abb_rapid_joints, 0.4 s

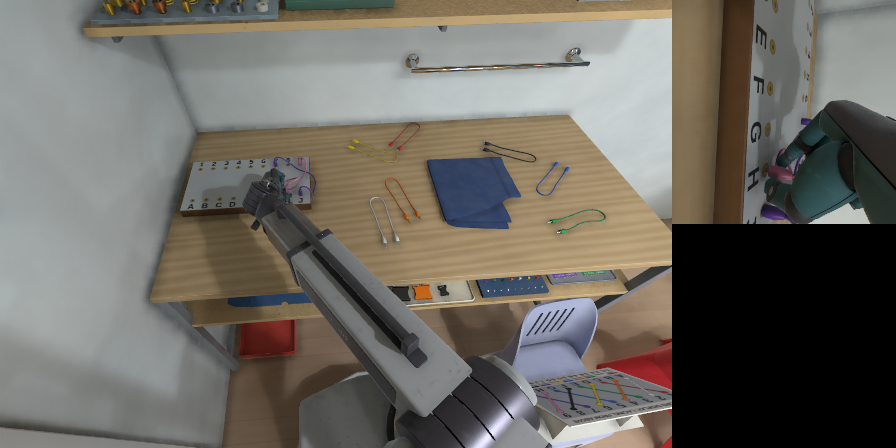R joints -32 80 106 -47 -44 5, 703 265 879, 39 -57 -73, 82 58 -1, 0, tips 16 36 122, 15 65 123, 7 32 70, -8 29 64, -18 31 57. Torso joints 635. Base. Head -5 53. Camera 28 166 1606, 60 -5 -80, -8 -100 0
MoveAbsJ [-31.7,80.4,106.2,-47.2,-44.2,5.2], vmax, fine, tool0;
g_MoveTo 0.0;
Set_thumb [16.3,36.0,121.6];
Set_index [15.3,65.3,122.6];
Set_middle [6.9,32.4,70.3];
Set_ring [-7.7,29.3,63.8];
Set_little [-18.2,30.8,56.6];
Set_torso [634.6];
Set_base [0.0,0.0,0.0];
Set_head [-4.6,53.2];

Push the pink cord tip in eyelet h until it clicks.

MoveAbsJ [-31.8,80.5,105.1,-47.8,-44.1,5.6], vmax, fine, tool0;
g_MoveTo 3.7;
Set_thumb [15.2,30.7,122.4];
Set_index [15.1,64.8,122.8];
Set_middle [5.9,34.5,83.2];
Set_ring [-8.7,29.3,70.8];
Set_little [-17.2,31.9,67.1];
Set_base [0.0,-0.1,0.0];
